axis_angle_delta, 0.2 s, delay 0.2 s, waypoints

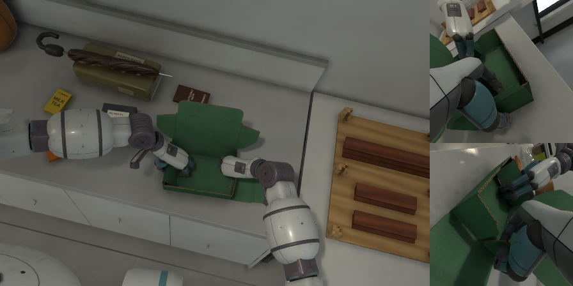R 575 -379 41, 51 -5 -86, 8 100 -1, 0, tips 25 43 133, 29 62 133, 8 57 88. L 533 -164 28, 0 9 -100, 4 100 9, 41, tips 21 -30 153, 29 -91 154, 6 -90 155. Base. Camera 31 -229 1342, 43 -5 -90, 7 -99 9

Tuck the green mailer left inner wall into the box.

right position: 0.0 -0.1 0.0; rotation: -0.09 -0.99 -0.10 0.5; gripper: 0.0; thumb: 0.3 2.0 -1.1; index: 0.3 -1.5 -1.0; middle: 0.0 0.0 -0.4
left position: 0.0 -0.2 0.1; rotation: -0.96 -0.09 0.28 1.7; gripper: 5.4; thumb: 0.0 0.6 0.0; index: 0.0 -0.5 0.0; middle: 0.0 -0.4 0.0
base: 0.0 0.0 0.0
